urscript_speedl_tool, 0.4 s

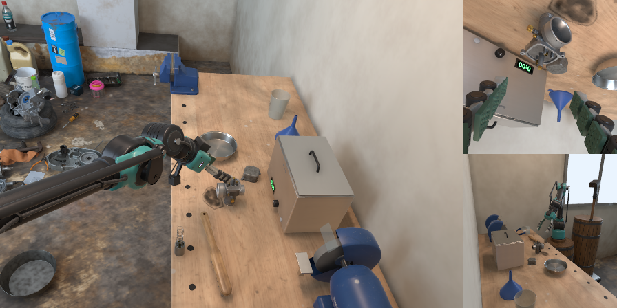R 56 713 732, 57 71 42, -59 -1 81, 75. Camera 903, 9 66 74, 99 -13 0

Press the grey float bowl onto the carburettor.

speedl(in_tool([-0.117, 0.070, 0.182, 0.02, 0.38, 0.03]), a=5)
rq_move(90)
